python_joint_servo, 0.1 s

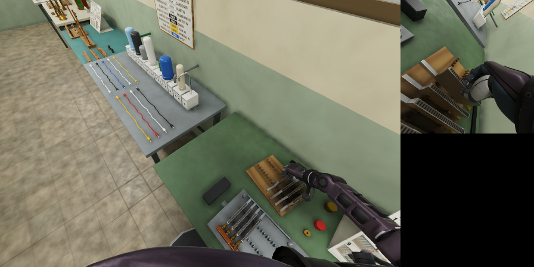R joints 1 58 -28 80 78 -26 -45, 411 -384 103, 9 -15 -98, 84 54 -1, 5, tips 13 33 103, 19 50 104, 3 50 104, -9 34 55, -18 32 50. Torso joints 903. Base. Camera 124 1 795, 59 4 -80, 6 -100 0
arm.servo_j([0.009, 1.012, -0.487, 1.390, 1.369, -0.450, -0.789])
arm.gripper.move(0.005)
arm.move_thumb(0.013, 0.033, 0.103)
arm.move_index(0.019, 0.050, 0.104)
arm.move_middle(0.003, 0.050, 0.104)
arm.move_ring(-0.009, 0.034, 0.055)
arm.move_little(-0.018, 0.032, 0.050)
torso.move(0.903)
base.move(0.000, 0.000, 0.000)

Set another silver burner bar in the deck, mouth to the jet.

arm.servo_j([-0.013, 1.116, -0.469, 1.558, 1.302, -0.502, -0.658])
arm.gripper.move(0.000)
arm.move_thumb(0.014, 0.044, 0.098)
arm.move_index(0.018, 0.045, 0.102)
arm.move_middle(0.003, 0.046, 0.102)
